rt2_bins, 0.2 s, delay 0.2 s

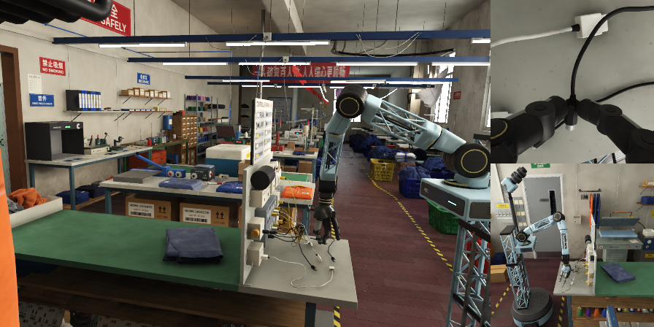R 550 -282 67, 2 9 -100, -67 -73 -8, 8, tips 0 -17 176, 30 95 176, 0 14 177, -30 101 174. Base. Camera 876 1412 702, 4 -99 -15, -100 -5 3

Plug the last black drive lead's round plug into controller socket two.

0 127 131 129 127 128 191 255 128 128 128 128 128 128 128 128 128 128 128 128 128 128 128
